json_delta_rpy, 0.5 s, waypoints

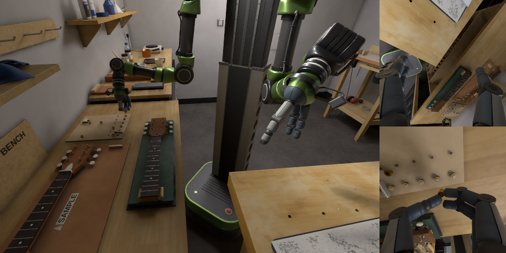R 351 -463 57, -6 6 -100, -83 -56 2, 1, tips 0 -10 130, 12 10 132, -12 7 130. L 441 323 274, 27 -9 -96, 91 -31 29, 126, tips 0 75 145, 12 -74 147, -12 -74 147. Base. Camera 880 360 557, -67 -49 -56, -58 81 -2

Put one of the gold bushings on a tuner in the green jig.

{"right": {"position": {"x": -25.0, "y": 150.5, "z": 37.4}, "rotation": {"roll": -2.1, "pitch": -2.0, "yaw": 28.5}, "grip": 0.00, "thumb": {"thumb_x": 0.0, "thumb_y": 3.4, "thumb_z": -2.0}, "index": {"index_x": 0.0, "index_y": -4.3, "index_z": -2.2}, "middle": {"middle_x": 0.0, "middle_y": -0.2, "middle_z": -0.1}}, "left": {"position": {"x": -0.1, "y": 0.4, "z": -0.1}}}
